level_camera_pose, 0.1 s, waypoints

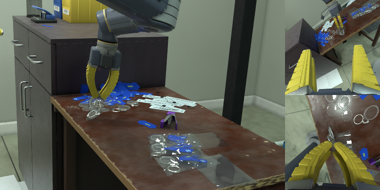R -121 373 1222, -14 99 -3, 97 14 21, 2. L -427 231 1203, 84 46 29, 13 35 -93, 110. Camera 450, 1 28 96, 100 -5 0
R470593555486599497597514521002 L393558551584546529513535407110

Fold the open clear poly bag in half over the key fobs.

R468587554482598495594519527005
